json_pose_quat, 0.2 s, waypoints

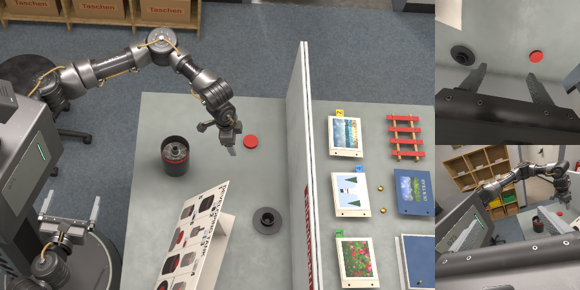R 330 -67 567, -22 96 -18, 97 22 -3, 110. L 620 444 221, 26 8 -96, -25 97 1, 78. Base. Camera 835 -567 1965, -13 49 -86, 94 34 5
{"right": {"position": [0.330, -0.067, 0.567], "rotation": [0.509, -0.486, -0.593, -0.391], "gripper": 0.110}, "left": {"position": [0.620, 0.444, 0.221], "rotation": [0.133, -0.122, 0.983, 0.023], "gripper": 0.078}, "base": [0.000, 0.000, 0.000]}

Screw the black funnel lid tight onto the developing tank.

{"right": {"position": [0.341, -0.071, 0.563], "rotation": [0.513, -0.487, -0.590, -0.390]}, "left": {"position": [0.630, 0.439, 0.218], "rotation": [0.128, -0.121, 0.984, 0.026]}, "base": [0.042, -0.002, -0.087]}
